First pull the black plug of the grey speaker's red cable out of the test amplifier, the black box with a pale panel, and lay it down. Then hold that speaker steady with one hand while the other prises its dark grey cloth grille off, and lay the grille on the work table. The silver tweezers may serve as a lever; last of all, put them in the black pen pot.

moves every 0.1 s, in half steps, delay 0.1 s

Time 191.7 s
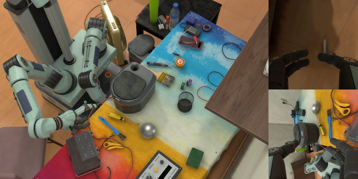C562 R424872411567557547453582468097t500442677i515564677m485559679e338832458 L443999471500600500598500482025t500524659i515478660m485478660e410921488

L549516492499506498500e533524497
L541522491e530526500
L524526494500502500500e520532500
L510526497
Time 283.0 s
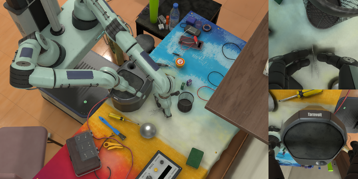C562 R469879455525591534419500559152t500382657i515619660m485619660e370782418 L518915437500600500536500407020t500522658i515479660m485480660e462822501

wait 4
Lt500498500i500502500m500502500
Lt500495500i500505500m500505500
hold
Lt500496500i500505500m500505500
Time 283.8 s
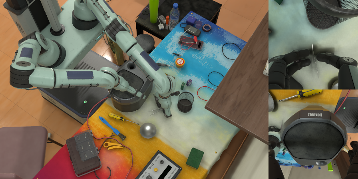C562 R469879455525591534419500559152t500382657i515619660m485619660e370782418 L518915437500600500536500407013t500518658i515483660m485483660e462822501

Lt500497500i500505500m500505500
Lt500497500i500505500m500505500
Lt500497500i500505500m500505500
Lt500496500i500505500m500505500
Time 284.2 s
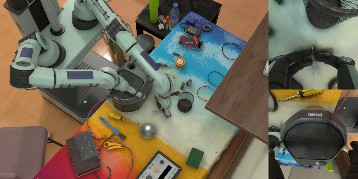C562 R469879455525591534419500559152t500382657i515619660m485619660e370782418 L518915437500600500536500407005t500515659i515488660m485488660e462822501

Lt500501500i500501500m500501500
Lt500498499i500501499m500501499
Lt500496497i500503498m500503498
Lt500494496i500504497m500504497
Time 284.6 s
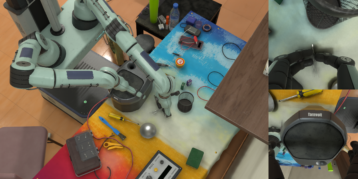C562 R469879455525591534419500559152t500382657i515619660m485619660e370782418 L518915437500600500536500407002t500514658i515490660m485490660e462822501

hold
Lt500494498i500505498m500505498
hold
Lt500496499
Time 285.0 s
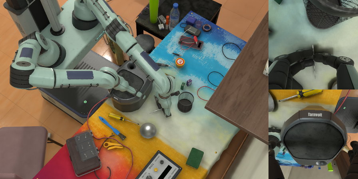C562 R469879455525591534419500559152t500382657i515619660m485619660e370782418 L518915437500600500536500407000t500511657i515492659m485492659e462822501

Lt500495498i500505498m500505498
Li500506498m500506498
L500488503t500488492i500511494m500511494
L500474503t500480485i500517489m500517489
L500448507497492500500t500477483i500519487m500519487
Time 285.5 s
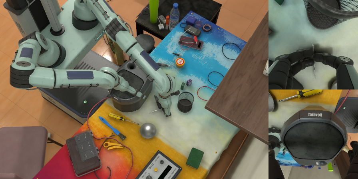C562 R469879455525591534419500559152t500382657i515619660m485619660e370782418 L518911438500600500537500407000t500511657i515493659m485493659e461820502

L501426514496482501500i500520487m500520487
L503404520492474503500t500477483
L505396526492468503500
L504404528492466506500
